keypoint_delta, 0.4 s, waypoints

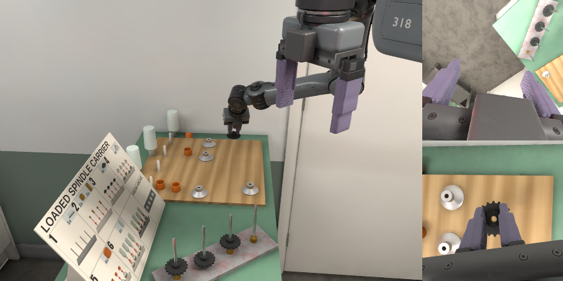R 81 633 1261, -6 86 50, 99 0 11, 22. L 139 200 460, 0 100 0, -54 0 84, 94. Base. Camera 738, -1 47 88, 100 1 0

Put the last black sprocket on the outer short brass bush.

R518474359487500488465500499 L500500500 B500500500
